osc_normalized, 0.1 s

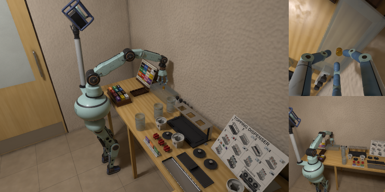R 653 -106 144, -4 -4 -100, 100 0 -4, 36, tips 0 -26 146, 23 13 146, -22 13 147. Base. Camera -322 -1663 1130, 37 76 -53, 88 -46 -5

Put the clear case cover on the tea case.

[0.006, -0.005, -0.011, 0.007, -0.010, 0.010, 0.49, 0.000, 0.000, 0.000, 0.000, 0.000, 0.000, 0.000, 0.000, 0.000, 0.000, 0.000, 0.000]
